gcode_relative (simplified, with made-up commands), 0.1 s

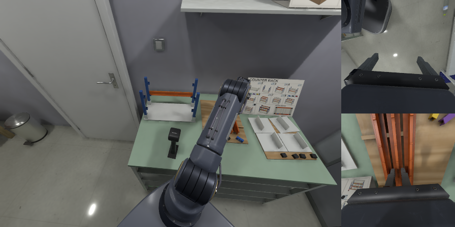R 185 -785 65, 0 0 -100, 77 64 0, 16. L 90 440 253, 0 0 -100, -34 94 0, 110. Base. Head -45 48. Camera 26 -57 743, 47 -47 -75, -71 -71 0

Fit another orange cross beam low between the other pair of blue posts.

T1 G91 G1 X-0.1 Y0.2 Z-7.2
